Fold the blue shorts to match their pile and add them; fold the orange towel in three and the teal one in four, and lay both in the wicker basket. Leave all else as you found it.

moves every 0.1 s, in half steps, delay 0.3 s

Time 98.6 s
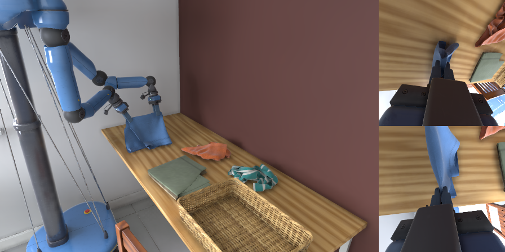C524 R406656631544588517561484422007e357613545 L445657662520595475559468425011e358594652

R528460475502484501500 L509458496501484502500
R530462475500482500500 L507460496501482502500
R532464476500480500500 L507464498502480501500
R531468478500478500500 L504470499502478501500
R532474482501476498500 L499474504501476502500
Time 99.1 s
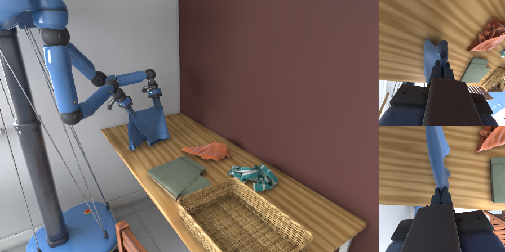C524 R414645625539588525573487433007e356613541 L448646661522595480571470436011e358594651

R533478485499474498500 L496478507501474502500
R533480485499474498500 L496480507501474502500
R535482487499474498500 L495482509501474502500
R537482488499472496500 L493482510499474502500
R538484490499472496500 L493486510499474502500
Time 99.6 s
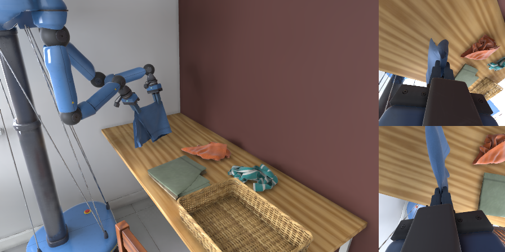C524 R424638619533588534586486452007e356613542 L448639662524596487584473454011e357595649

R538486492499474498500 L493486510501474502500
R537488494499474498500 L493488509501474502500
R538488496499474498500 L495490509501474502500
R538492498499474498500 L496492507502474501500
R535494502499474498500 L499492504502474501500
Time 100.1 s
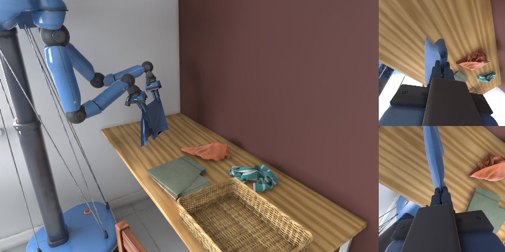C524 R434634617526588541596483476007e362613546 L446635665525597494594475477011e356596649

R535496502497474497500 L499496502502474501495
R536496504497474495500 L499496502500474500495
R538496505499474496500 L499496502500474500495
R540496505499474496500 L499496502500474500500
R541496508497474495500 L500496500501474498500
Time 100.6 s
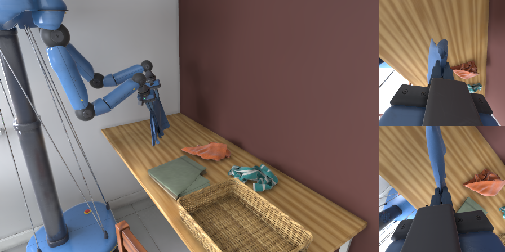C524 R445633618517588545598480501007e372611551 L446634666524597501597476501009e356596648

R541496508497474495500 L500496500501474498500
R541496510499474498500 L500496500500474500500
R543496510499476498500 L499498502500474500500
R544496513497474495500 L500498500501474498500
R544498513497474495500 L501498498501472498500
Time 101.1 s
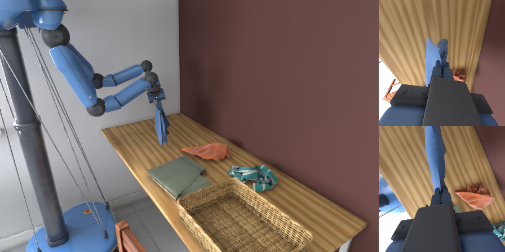C524 R457632620508588546594478526007e385607557 L446633666524597507593475526008e356596646

R546498515499474496500 L502496499500472500500
R546496515499474496500 L502496499500474500500
R547496517497476495500 L502498499500474500500
R545498519497476495500 L503498497500474500500
R535498516499480498500 L501498496501480498500
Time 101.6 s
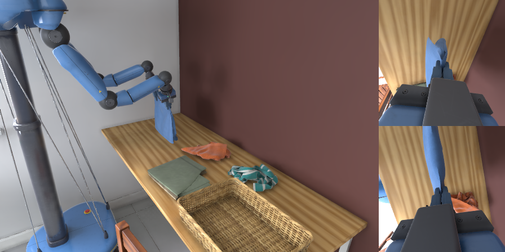C524 R470632624500589546584475549007e400599563 L446633666522597513583474549008e357595645

R526498511499486498500 L501498496501486498500
R513496506 L499498498500492500500
R502496501501498498500
hold
hold
